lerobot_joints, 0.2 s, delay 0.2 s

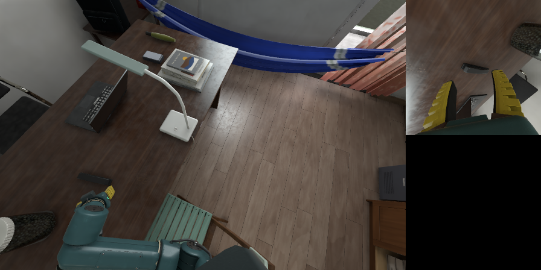R joints -49 9 18 86 -4 -79 45, 413 360 902, 43 39 -81, -15 92 37, 72. Torso joints 318. Base. Camera 249 -26 1489, 32 -17 -93, -47 -88 0
{"j1.pos": -49.1, "j2.pos": 9.4, "j3.pos": 18.4, "j4.pos": 86.3, "j5.pos": -4.2, "j6.pos": -78.5, "j7.pos": 45.2, "grip.pos": 79, "t1.pos": 318.1, "forward.pos": 0.0, "left.pos": 0.0, "turn_left.pos": 0.0}

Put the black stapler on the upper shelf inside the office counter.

{"j1.pos": -46.1, "j2.pos": 10.5, "j3.pos": 16.7, "j4.pos": 83.5, "j5.pos": 0.3, "j6.pos": -71.7, "j7.pos": 85.1, "grip.pos": 78, "t1.pos": 318.1, "forward.pos": -0.1, "left.pos": -0.1, "turn_left.pos": 0.0}
